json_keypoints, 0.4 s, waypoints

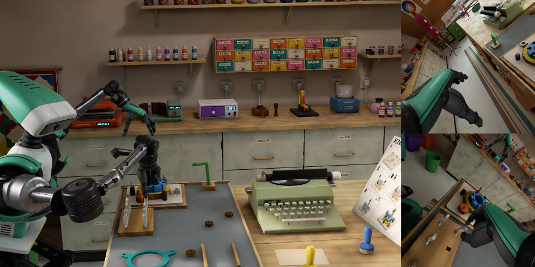R 454 -20 96, 0 0 -100, -1 100 0, 10, tips 15 29 125, 15 65 125, 6 44 74, -10 40 66, -21 39 60. L 418 431 200, 0 -1 -100, -100 0 0, 96, tips 15 12 123, 21 -106 124, 4 -106 125, -13 -107 122, -28 -104 102. Base. Camera 527 -1713 701, 7 97 -23, 100 -8 -2
{"right": {"points": [453.9, -20.5, 215.8, 454.2, -35.4, 95.8, 454.0, -5.5, 95.8], "thumb": [15.1, 29.4, 124.6], "index": [15.4, 64.8, 125.1], "middle": [6.4, 43.7, 74.0], "ring": [-9.7, 40.0, 66.0], "little": [-21.4, 38.7, 59.7]}, "left": {"points": [418.3, 431.7, 320.2, 360.1, 430.6, 200.3, 476.1, 430.6, 200.1], "thumb": [15.1, 12.0, 123.1], "index": [21.1, -105.7, 124.2], "middle": [4.0, -106.2, 125.3], "ring": [-12.5, -106.9, 121.6], "little": [-28.1, -104.4, 102.2]}, "base": [0.0, 0.0, 0.000]}

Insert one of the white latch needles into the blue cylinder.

{"right": {"points": [453.9, -20.5, 213.8, 454.1, -32.0, 93.8, 454.0, -8.7, 93.8], "thumb": [15.1, 35.3, 124.6], "index": [15.4, 60.8, 125.1], "middle": [6.4, 43.8, 74.0], "ring": [-9.7, 40.0, 65.8], "little": [-21.2, 38.7, 59.8]}, "left": {"points": [418.3, 431.8, 320.2, 360.1, 430.7, 200.3, 476.1, 430.7, 200.1]}, "base": [0.0, 0.1, 0.000]}
